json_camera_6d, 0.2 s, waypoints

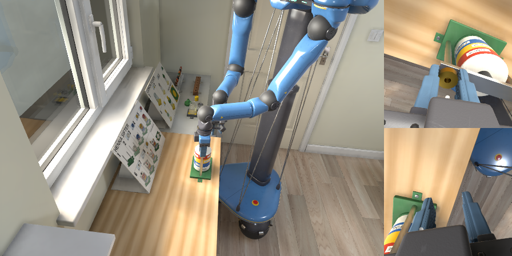R 135 19 1530, -4 79 61, 94 -17 28, 40. L 51 116 1326, -4 79 61, -7 -61 79, 26. Base. Camera 1076, 4 -79 -61
{"right": {"position": [0.135, 0.019, 1.530], "rotation": [-0.328, -0.584, 0.742, 0.944, -0.170, 0.284], "gripper": 0.040}, "left": {"position": [0.051, 0.116, 1.326], "rotation": [-0.997, 0.012, -0.081, -0.071, -0.612, 0.788], "gripper": 0.026}, "base": [0.000, 0.000, 0.000]}

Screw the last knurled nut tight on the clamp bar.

{"right": {"position": [0.136, 0.019, 1.530], "rotation": [-0.328, -0.584, 0.742, 0.944, -0.170, 0.284], "gripper": 0.040}, "left": {"position": [0.052, 0.117, 1.326], "rotation": [-0.927, -0.257, 0.274, 0.374, -0.556, 0.743], "gripper": 0.018}, "base": [0.000, 0.000, 0.000]}
